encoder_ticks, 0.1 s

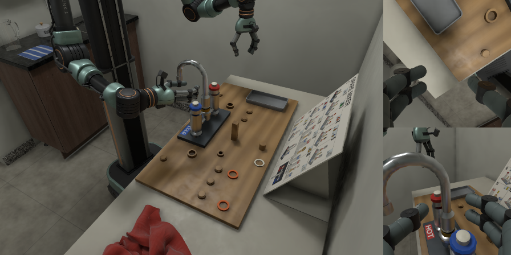R joints 6 12 81 92 -83 -2, 478 -84 232, 14 97 -17, 99 -14 0, 46, tips 0 -32 146, 12 31 147, -12 31 147. L joints 6 20 111 22 -113 70, 440 321 208, 5 -1 -100, -47 -88 -1, 52, tips 0 35 146, 12 -34 146, -12 -34 146. Torso joints 930. Base. Camera 1028 -673 717, -52 57 -64, 75 66 -3
2111,2179,2970,3095,1104,2022,46,0,-32,146,12,31,147,-12,31,147,2114,2275,3314,2301,766,2844,52,0,35,146,12,-34,146,-12,-34,146,930,0,0,2048

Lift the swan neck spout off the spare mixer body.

2111,2187,2965,3106,1102,2017,46,0,-32,146,12,31,147,-12,31,147,2116,2261,3320,2284,757,2840,52,0,35,146,12,-34,147,-12,-34,147,930,0,19,2048
